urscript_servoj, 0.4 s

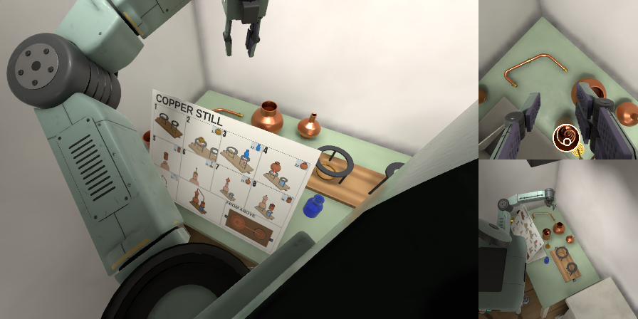R joints -6 110 65 90 -92 -106 114, 653 -357 321, 32 -12 -94, -35 -93 0, 44. Torso joints 585. Base. Camera 216 -43 566, 48 -35 -81, -58 -81 0
servoj([-0.0991, 1.9162, 1.1415, 1.5769, -1.6033, -1.8461, 1.9890])
rq_move(162)
set_torso([0.585])
set_base([0.000, 0.000, 0.0000])

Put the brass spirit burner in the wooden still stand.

servoj([-0.1584, 1.9064, 1.1199, 1.6304, -1.6032, -1.8571, 1.8563])
